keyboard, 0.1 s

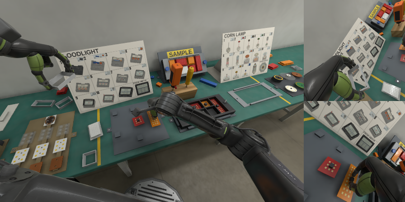R 6 479 335, 0 100 0, -30 0 95, 6, tips 15 31 123, 16 61 124, 7 43 73, -10 40 65, -21 39 59. L -306 234 314, 0 100 -1, -21 -1 -98, 74, tips 14 -3 125, 24 -92 126, 7 -92 125, -10 -43 56, -22 -42 51. Base. Head 12 48. Camera 507, 0 74 67, 100 0 0

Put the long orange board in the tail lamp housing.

R> x4 thumb 1 2 0 L> x15
